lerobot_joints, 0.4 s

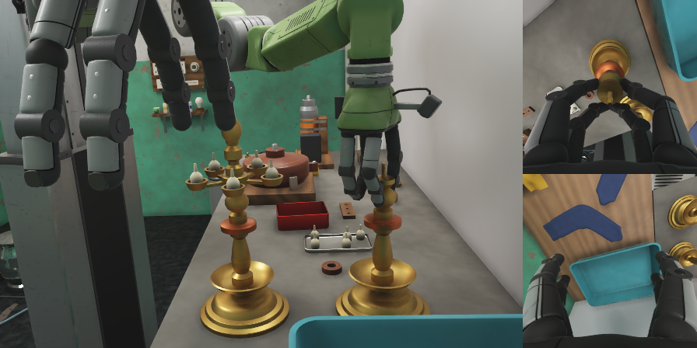R joints 46 -7 95 29 109 160 -27, 385 -513 342, 0 0 -100, 0 100 0, 126, tips 18 -74 147, 18 74 147, -18 74 147, -18 -74 147. L joints -38 16 38 50 133 130 -115, 481 -121 180, 1 0 -100, -28 -96 0, 23, tips 20 19 144, 18 -20 145, -18 -4 145, -18 4 145. Torso joints 817. Base. Camera 540 -766 391, -31 91 -27, 95 31 -6
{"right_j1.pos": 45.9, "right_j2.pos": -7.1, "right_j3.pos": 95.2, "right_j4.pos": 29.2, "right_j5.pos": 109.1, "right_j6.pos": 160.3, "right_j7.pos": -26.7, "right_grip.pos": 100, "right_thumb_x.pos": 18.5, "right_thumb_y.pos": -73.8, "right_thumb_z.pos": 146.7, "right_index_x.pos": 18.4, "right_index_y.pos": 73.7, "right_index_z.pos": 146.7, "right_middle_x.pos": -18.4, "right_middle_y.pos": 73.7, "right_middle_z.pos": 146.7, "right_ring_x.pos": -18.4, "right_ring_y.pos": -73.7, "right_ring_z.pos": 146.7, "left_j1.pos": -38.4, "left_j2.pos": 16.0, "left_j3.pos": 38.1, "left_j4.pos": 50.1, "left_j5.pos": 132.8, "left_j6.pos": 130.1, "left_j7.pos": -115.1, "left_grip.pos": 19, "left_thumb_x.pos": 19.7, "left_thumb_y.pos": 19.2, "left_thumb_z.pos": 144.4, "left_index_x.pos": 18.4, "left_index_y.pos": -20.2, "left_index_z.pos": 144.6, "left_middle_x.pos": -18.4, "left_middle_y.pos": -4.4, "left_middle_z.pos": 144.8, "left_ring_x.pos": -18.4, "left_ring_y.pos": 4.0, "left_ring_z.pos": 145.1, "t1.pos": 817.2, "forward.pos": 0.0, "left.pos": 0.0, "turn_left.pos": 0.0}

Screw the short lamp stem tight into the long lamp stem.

{"right_j1.pos": 45.8, "right_j2.pos": -7.0, "right_j3.pos": 95.3, "right_j4.pos": 29.1, "right_j5.pos": 109.1, "right_j6.pos": 160.3, "right_j7.pos": -26.7, "right_grip.pos": 100, "right_thumb_x.pos": 18.5, "right_thumb_y.pos": -73.8, "right_thumb_z.pos": 146.7, "right_index_x.pos": 18.4, "right_index_y.pos": 73.6, "right_index_z.pos": 146.7, "right_middle_x.pos": -18.4, "right_middle_y.pos": 73.6, "right_middle_z.pos": 146.7, "right_ring_x.pos": -18.4, "right_ring_y.pos": -73.6, "right_ring_z.pos": 146.7, "left_j1.pos": -38.4, "left_j2.pos": 15.8, "left_j3.pos": 38.3, "left_j4.pos": 50.1, "left_j5.pos": 133.0, "left_j6.pos": 130.0, "left_j7.pos": -115.7, "left_grip.pos": 7, "left_thumb_x.pos": 18.4, "left_thumb_y.pos": -22.7, "left_thumb_z.pos": 116.1, "left_index_x.pos": 19.4, "left_index_y.pos": 35.7, "left_index_z.pos": 98.6, "left_middle_x.pos": -18.4, "left_middle_y.pos": 47.6, "left_middle_z.pos": 88.8, "left_ring_x.pos": -18.4, "left_ring_y.pos": -47.9, "left_ring_z.pos": 88.4, "t1.pos": 816.7, "forward.pos": 0.1, "left.pos": 0.0, "turn_left.pos": 0.0}
